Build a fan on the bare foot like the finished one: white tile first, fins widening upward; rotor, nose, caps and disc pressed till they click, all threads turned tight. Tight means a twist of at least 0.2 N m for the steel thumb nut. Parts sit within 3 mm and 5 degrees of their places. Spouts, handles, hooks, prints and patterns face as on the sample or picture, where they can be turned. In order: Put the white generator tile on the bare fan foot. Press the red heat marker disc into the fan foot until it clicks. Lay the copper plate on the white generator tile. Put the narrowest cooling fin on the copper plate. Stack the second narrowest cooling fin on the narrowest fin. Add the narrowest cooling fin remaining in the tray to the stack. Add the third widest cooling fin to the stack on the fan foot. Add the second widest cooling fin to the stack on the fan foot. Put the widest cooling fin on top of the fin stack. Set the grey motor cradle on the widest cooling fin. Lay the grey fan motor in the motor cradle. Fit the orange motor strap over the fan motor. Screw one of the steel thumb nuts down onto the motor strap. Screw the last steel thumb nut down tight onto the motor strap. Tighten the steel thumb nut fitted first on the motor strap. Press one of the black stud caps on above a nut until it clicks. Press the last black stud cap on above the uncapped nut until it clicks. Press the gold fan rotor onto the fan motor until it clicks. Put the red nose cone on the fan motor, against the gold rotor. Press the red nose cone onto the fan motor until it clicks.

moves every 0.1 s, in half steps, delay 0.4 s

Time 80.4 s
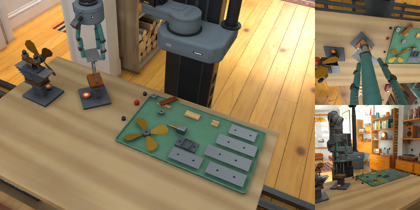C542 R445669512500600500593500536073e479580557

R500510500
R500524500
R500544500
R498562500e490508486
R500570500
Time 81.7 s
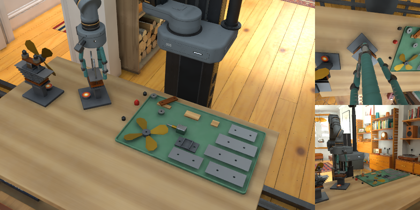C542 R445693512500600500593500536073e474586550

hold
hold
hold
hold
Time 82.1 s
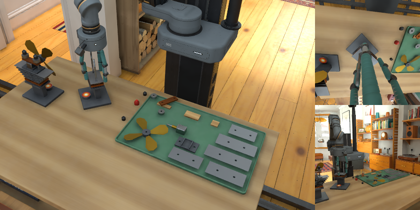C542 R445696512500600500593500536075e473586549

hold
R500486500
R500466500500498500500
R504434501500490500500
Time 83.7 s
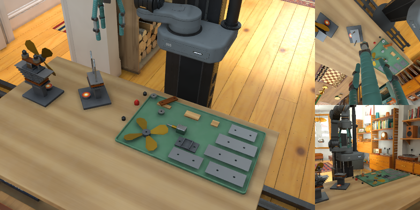C542 R462641506499600499550501586081e487573559

R620470458502426498497
R622484456500426498500
R622496454500426498500
R620508458500426498500
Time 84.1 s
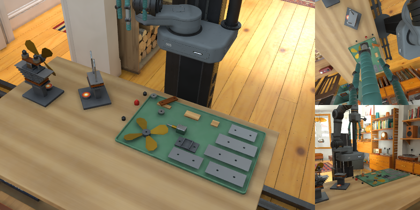C542 R484626497499600500502500600081e492571554

R620518458500424498500e540514435
R618530458501424496500
R616540459501426496500
R612550459499426496500
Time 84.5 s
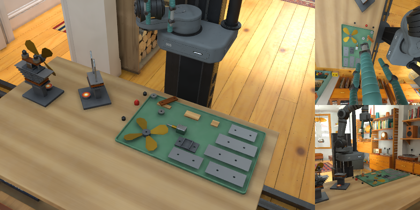C542 R514624486499600500442499581078e500572538

R607560460499426496500
R603568463498428498500
R597576464498430498500
R590586465499432496500
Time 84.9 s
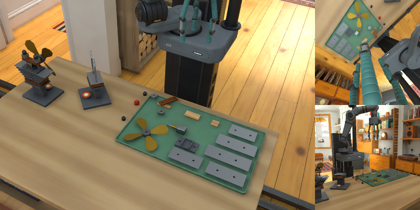C542 R537631478500600501410499543078e508575527

R582594468499434496500e555544460
R573600471499438496500
R567606474499440496500
R559612475499444496500
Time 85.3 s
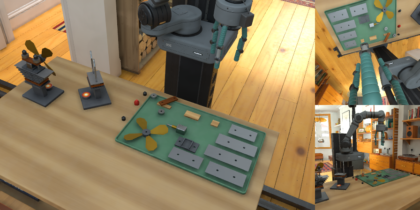C542 R559646470499600502401499489078e522579516

R552618478499446496500
R541622482499450496500
R530624487499456496500
R520616491499464496500
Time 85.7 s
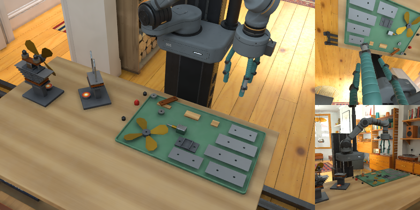C542 R575669464499600502417501444078e534589506

R511606494499470496500e516562486
R505588495499478496500
R501570496498486498500
R499548496498492498500
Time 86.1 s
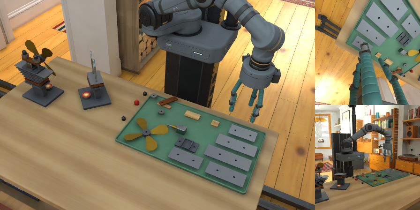C542 R584695461499600502443502418078e544601499

R498528498
R498512500
hold
hold
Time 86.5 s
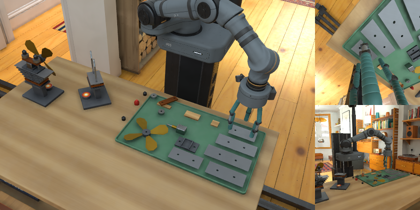C542 R585713460500600502456502410078e548613496

hold
hold
R500500498500500500503
R501502494
R504504490500502500500
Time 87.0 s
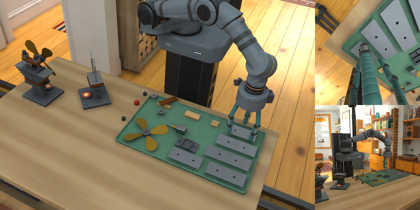C542 R585715460501600502457502410078e548615496

R505504491
R503506492
R501508496
R500510498
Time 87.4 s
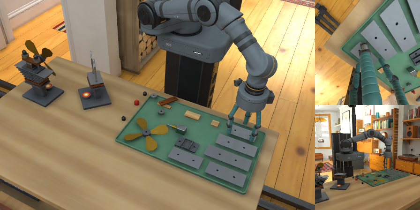C542 R585716459501600502457502410081e548615496

R500508500
R500508500
R500508500
R500506500
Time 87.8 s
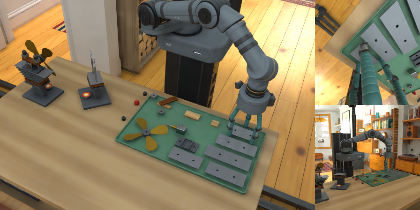C542 R586717458501600502456502410081e549616494

hold
R500500500
hold
hold
